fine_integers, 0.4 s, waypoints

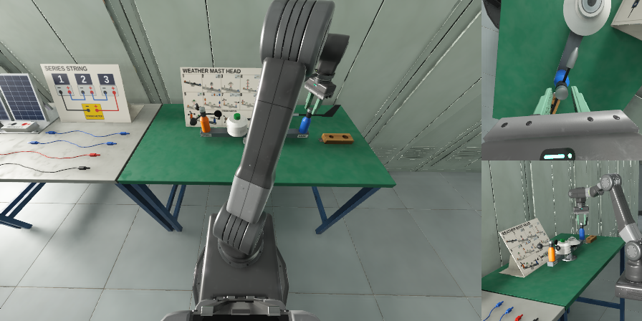R 535 -309 195, 0 1 -100, 92 40 0, 37. Base. Head 0 50. Camera -91 -1 588, 64 0 -77, 0 -100 0
53485,-30920,19525,-17183,-26234,-60,3705,0,0,0,2,8710

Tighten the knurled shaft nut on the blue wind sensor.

53441,-30927,19535,-17200,-26255,-92,5,0,0,1,-3,8710
